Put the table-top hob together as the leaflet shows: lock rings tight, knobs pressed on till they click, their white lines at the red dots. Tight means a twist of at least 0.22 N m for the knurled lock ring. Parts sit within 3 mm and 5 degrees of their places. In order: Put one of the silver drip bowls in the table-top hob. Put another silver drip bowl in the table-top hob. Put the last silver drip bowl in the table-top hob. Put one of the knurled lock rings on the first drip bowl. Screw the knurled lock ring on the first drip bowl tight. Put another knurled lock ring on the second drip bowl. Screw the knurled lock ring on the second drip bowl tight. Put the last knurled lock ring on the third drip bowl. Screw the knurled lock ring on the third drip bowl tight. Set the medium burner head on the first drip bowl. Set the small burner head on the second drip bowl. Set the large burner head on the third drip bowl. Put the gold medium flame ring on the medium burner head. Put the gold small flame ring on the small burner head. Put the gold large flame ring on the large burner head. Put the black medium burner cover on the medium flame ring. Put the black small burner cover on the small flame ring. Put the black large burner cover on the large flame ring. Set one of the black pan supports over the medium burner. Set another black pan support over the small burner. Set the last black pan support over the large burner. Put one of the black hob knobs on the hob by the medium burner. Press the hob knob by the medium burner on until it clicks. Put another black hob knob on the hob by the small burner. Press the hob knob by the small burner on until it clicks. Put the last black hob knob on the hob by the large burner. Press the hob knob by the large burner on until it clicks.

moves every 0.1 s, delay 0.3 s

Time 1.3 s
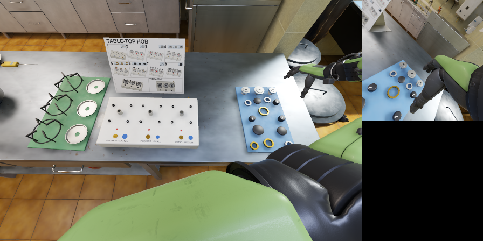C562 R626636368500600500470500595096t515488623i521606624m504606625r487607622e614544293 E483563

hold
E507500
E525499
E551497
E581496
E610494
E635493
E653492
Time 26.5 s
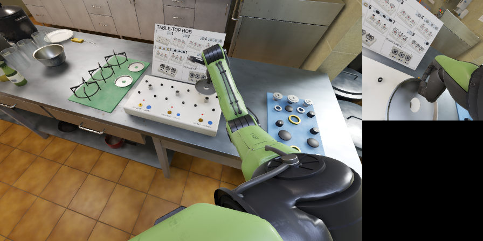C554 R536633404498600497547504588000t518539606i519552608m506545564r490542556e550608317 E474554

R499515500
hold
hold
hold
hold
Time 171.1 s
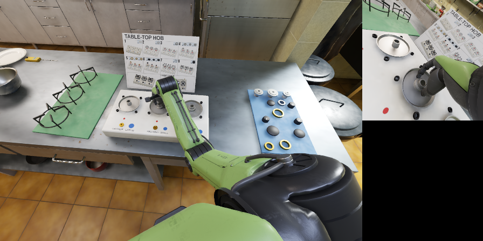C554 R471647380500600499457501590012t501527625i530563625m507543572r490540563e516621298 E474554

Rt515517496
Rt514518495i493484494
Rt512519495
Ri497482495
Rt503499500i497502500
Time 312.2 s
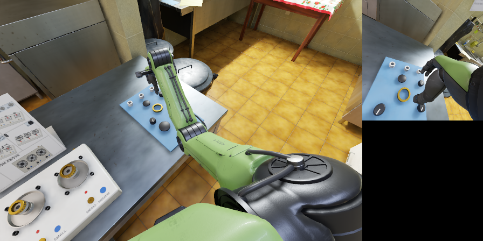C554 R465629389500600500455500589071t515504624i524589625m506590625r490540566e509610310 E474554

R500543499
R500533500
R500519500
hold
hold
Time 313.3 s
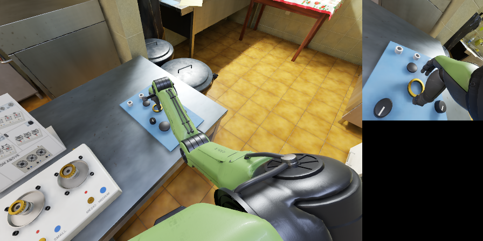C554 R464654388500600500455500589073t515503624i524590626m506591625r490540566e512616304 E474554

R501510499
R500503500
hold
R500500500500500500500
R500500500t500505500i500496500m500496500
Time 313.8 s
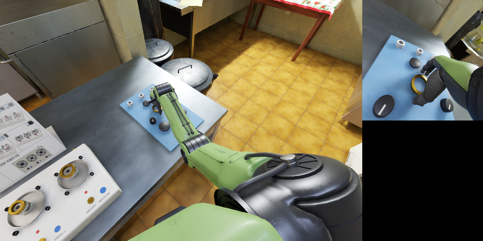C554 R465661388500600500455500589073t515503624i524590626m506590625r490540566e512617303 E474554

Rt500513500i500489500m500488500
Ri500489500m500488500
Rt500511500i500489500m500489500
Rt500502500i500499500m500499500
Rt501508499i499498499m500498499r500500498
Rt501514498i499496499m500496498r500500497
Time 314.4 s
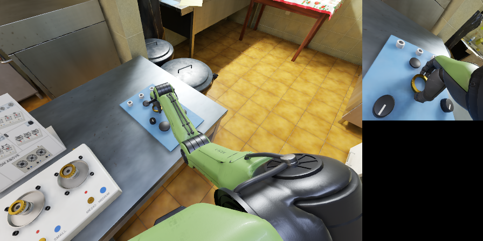C554 R465661388500600500455500589052t515512625i524579626m506579626r490540566e512617303 E474554

hold
R499498500t500514498i499491499m500492498r500500497
R499488500m500491499r500500497
R500477500
R500466500t501514498m500492499r500500497
R500458500
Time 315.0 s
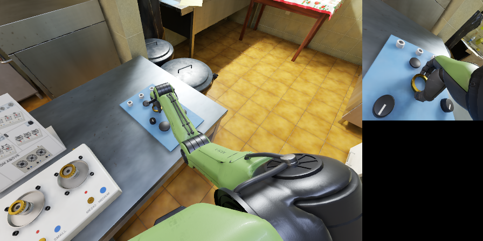C554 R465661388500600500455500589051t515515624i524580625m506580625r490540562e512616303 E474554

R499454500
R499454500r500501498
R500454500
R500454500
R500459500r500501499
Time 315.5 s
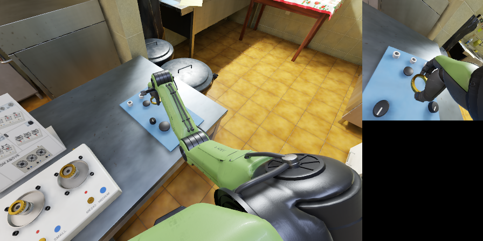C554 R465641388500600500455500589051t515514624i524580625m506579625r490540558e510613307 E474554

R500466499
R500480499
R500492500
R500499500
hold
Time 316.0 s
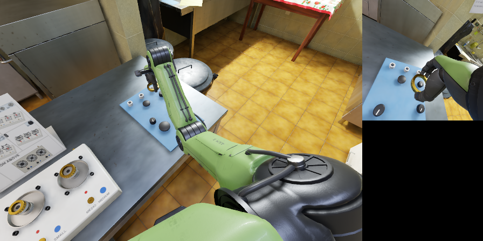C554 R465620388500600500455500589051t515514624i524580625m506579625r490542556e508607312 E474554

hold
hold
B498500503
B490500512
B479500526
R500498497 B469499539
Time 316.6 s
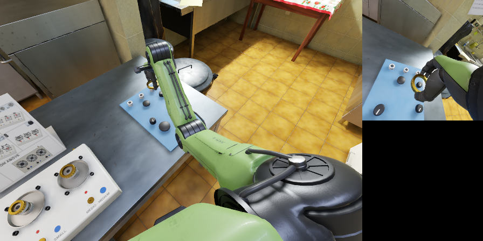C554 R465619388500600500455500589051t515514624i524580625m506579625r490542556e508607312 E474554

B460498551
R499497497 B452497560
B445497567
R500499499 B442496572
B439496576
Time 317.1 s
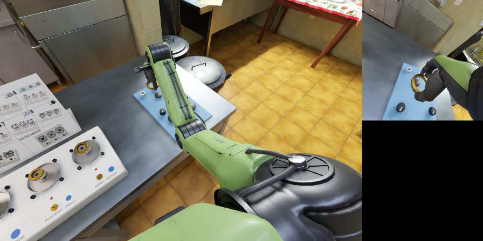C554 R465620388500600500455500589051t515514624i524580625m506579625r490542556e508607312 E474554

B439496575
B442496572
B447496568
Rt500515498r500501499 B452497560
B460498549
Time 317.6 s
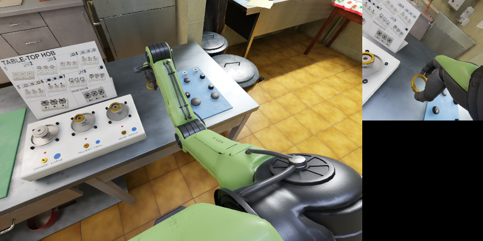C554 R464619388500600500455500589051t515514624i524580625m506579625r490542556e507607313 E474554

R501500501 B469499538
B480499525
B491499512
R500502503 B503499509
B515500520
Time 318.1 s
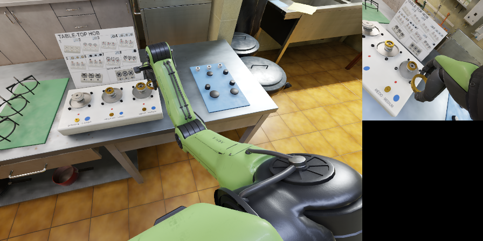C554 R465619389500600500455500589051t515514624i524580625m506579625r490543555e507607313 E474554

R498501502 B527500538
B537501553
R496501502 B545502565
R497501501 B551503573
B554504575
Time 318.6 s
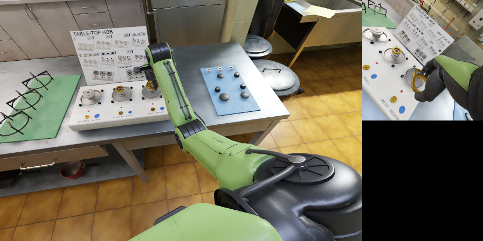C554 R464619389500600500455500589051t514514624i524580625m506579625r490543555e507607313 E474554

B554504574
B550504569
B544503559
B536502547
B525501532
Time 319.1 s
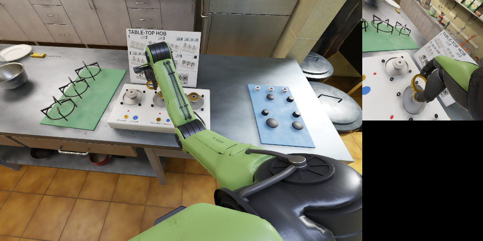C554 R465620388500600500455500589051t514514624i524580625m506579625r490543555e508607311 E474554

R502498498 B512501517
hold
R503497497
hold
hold
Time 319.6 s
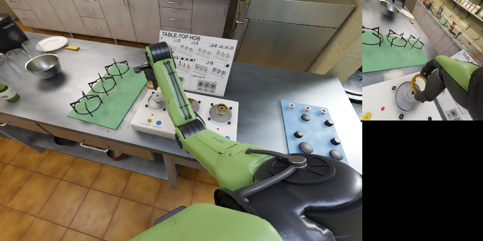C554 R465620388500600500455501589051t514514624i524580625m506579625r490543555e508607311 E474554

hold
hold
hold
R502507500500501500500
R504517503500502500500t501515498
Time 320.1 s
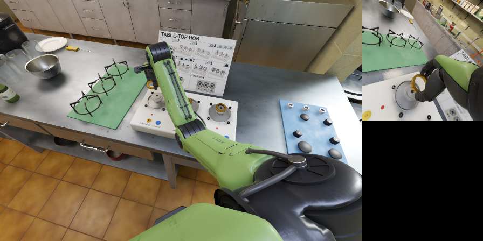C554 R465620388500600500455500589051t514514624i524580625m506579625r490543555e508607312 E474554

R505526504500502500500
R504528504i500493500
R503527501500501500500
R501522500
R500513500
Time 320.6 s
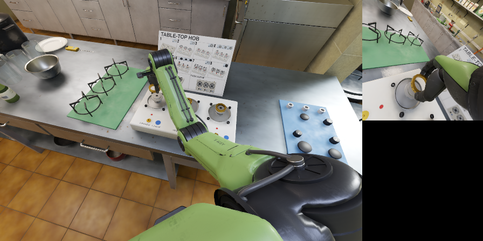C554 R466629390500600500457500590051t514514624i524580625m506579625r490543555e510610310 E474554

hold
R500500500
hold
hold
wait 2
R500501500
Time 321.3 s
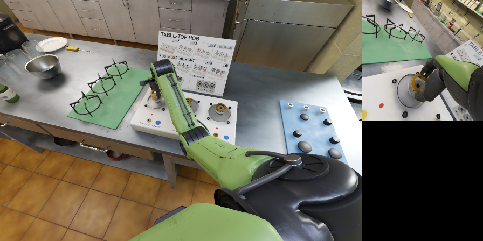C554 R467635390500600500458500591051t514514624i524580626m506579625r490543555e511612308 E474554

R500503499
R501504499
R500504499
R500504500
R500505500
R500505500
R500504500
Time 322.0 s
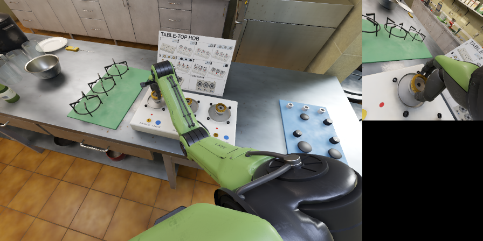C554 R467637390500600500458500591051t514514624i524580626m506579625r490543555e511613308 E474554

R500503500
Rt502515498
R500502500500500500500
hold
hold
